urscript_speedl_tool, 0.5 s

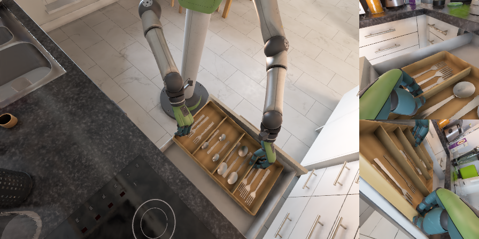R 45 700 298, -25 94 -24, 72 1 -69, 0, tips 16 42 124, 20 55 125, 5 57 124, -12 59 121, -28 54 109. L 376 754 159, -42 87 -25, -62 -8 78, 0, tips 16 -42 124, 18 -56 125, 5 -54 125, -13 -52 122, -28 -51 109. Camera 801, 5 90 44, 100 -6 0

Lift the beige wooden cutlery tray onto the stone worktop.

speedl(in_tool([-0.001, -0.003, -0.012, -0.09, 0.00, 0.04]), a=5) # right
rq_move(255) # right
set_thumb([0.000, 0.000, 0.000]) # right
set_index([0.000, 0.000, 0.000]) # right
set_middle([-0.002, 0.001, 0.002]) # right
set_ring([0.000, 0.000, 0.000]) # right
set_little([0.000, 0.000, 0.000]) # right
speedl(in_tool([0.020, -0.001, -0.032, 0.06, -0.01, 0.05]), a=5) # left
rq_move(255) # left
set_thumb([-0.002, 0.000, 0.000]) # left
set_index([0.000, 0.000, 0.000]) # left
set_middle([0.000, 0.000, 0.000]) # left
set_ring([0.000, 0.000, 0.000]) # left
set_little([0.000, 0.000, 0.000]) # left
